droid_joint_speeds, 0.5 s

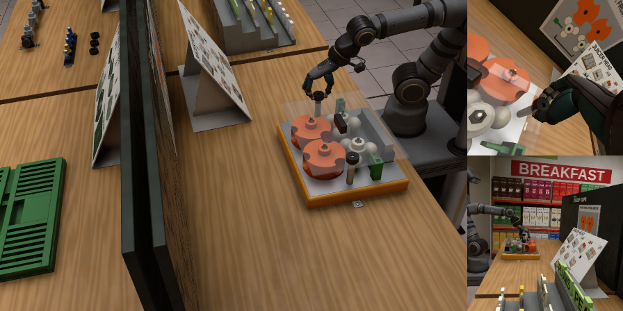R joints 19 -34 22 128 4 49 15, 367 40 143, -1 1 -100, 97 -22 -1, 24, tips 13 21 104, 18 57 105, 4 58 105. Torso joints 394. Base. Camera 757 1114 949, -9 -74 -67, -98 19 -8

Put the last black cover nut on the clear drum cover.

[0.85, 0.57, 1.20, -0.66, -0.66, 1.15, 2.34, 0.89, 0.000, 0.000, 0.000, 0.000, 0.000, 0.000, 0.000, 0.000, 0.000, 0.000, 0.000, 0.000, 0.000]
